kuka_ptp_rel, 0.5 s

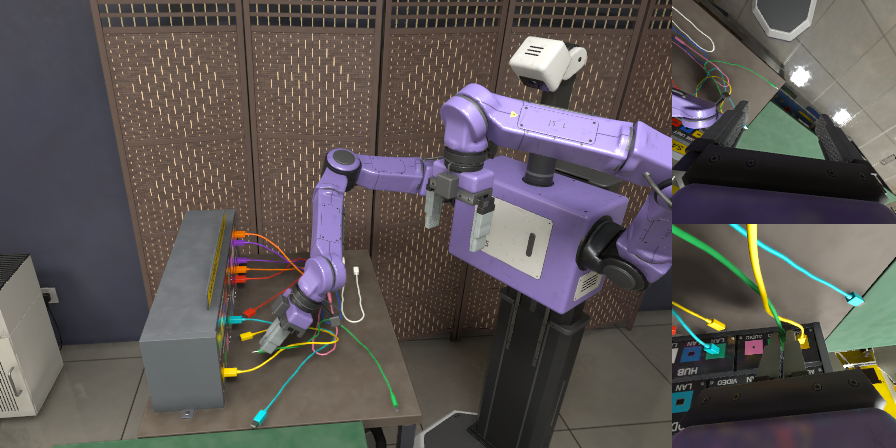R joints 102 33 63 91 -99 -77 113, 656 -195 83, 57 -23 -79, 37 93 0, 8. L joints 151 23 65 88 4 -120 97, 417 75 409, 0 0 -100, 0 100 0, 94. Torso joints 751. Camera 1051 575 821, -53 -71 -46, -81 59 1

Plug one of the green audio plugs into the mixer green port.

R: PTP_REL {A1 -3.16, A2 -2.87, A3 -0.41, A4 -9.42, A5 -0.03, A6 2.15, A7 -1.53}
R: GRIP(0.0)
L: PTP_REL {A1 0.13, A2 -0.01, A3 0.00, A4 -0.07, A5 0.18, A6 -0.17, A7 0.07}
SET_torso({t1 -0.9})
